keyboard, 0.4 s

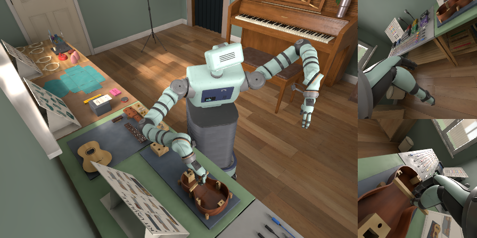R 33 896 589, -4 99 -9, 71 -4 -70, 2, tips 12 31 104, 20 46 105, 4 46 105. L 569 803 859, 1 100 0, 23 0 97, 81, tips 13 10 103, 18 -89 104, 3 -90 105. Base. Camera 1003, -4 66 75, 100 7 0

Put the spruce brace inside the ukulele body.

R> d36 f14 s26 e5 x2
